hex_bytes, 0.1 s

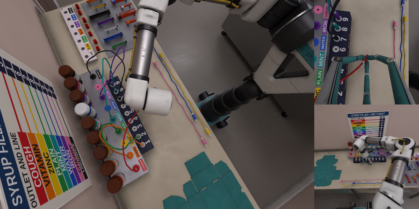R -1 689 221, -11 93 34, 99 10 6, 8, tips 0 -13 199, 6 3 198, -11 7 199. Base. Camera 784, 6 96 26, 100 -7 0

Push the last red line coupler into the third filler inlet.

7007FA7F287B659940FFF800800800800800800800800800800800800
